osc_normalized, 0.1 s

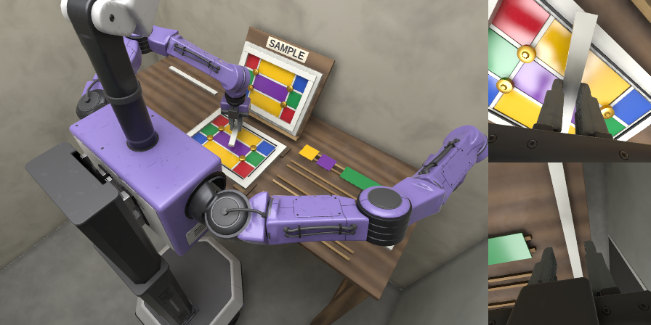R 566 -553 95, 0 0 -100, 2 -100 0, 38. L 422 65 72, 0 1 -100, 50 -86 0, 19. Base. Camera -132 -449 819, 47 40 -79, 65 -76 0

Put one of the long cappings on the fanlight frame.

[0.000, 0.000, 0.000, 0.000, 0.000, 0.000, 0.19, -0.031, -0.131, -0.007, -0.003, 0.003, -0.104, 1.00, 0.000, 0.000, 0.000]
